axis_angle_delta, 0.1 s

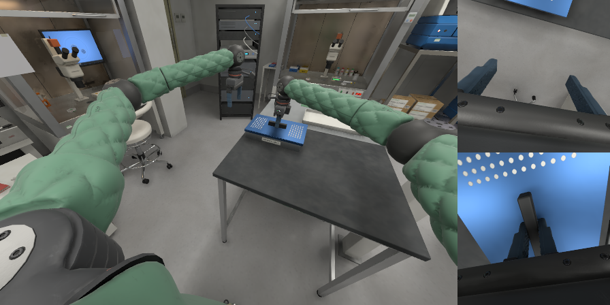R 945 140 831, 1 0 -100, 100 -1 1, 16. L 894 383 942, 0 -1 -100, -100 0 0, 110. Base. Camera 134 41 1270, 69 34 -64, 44 -90 0

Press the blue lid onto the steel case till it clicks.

right position: 0.1 0.0 -1.5; rotation: -0.66 0.75 0.01 0.4; gripper: 0.0
left position: 0.2 0.0 -0.2; rotation: -0.41 0.89 -0.21 0.1
base: 0.0 0.0 0.0
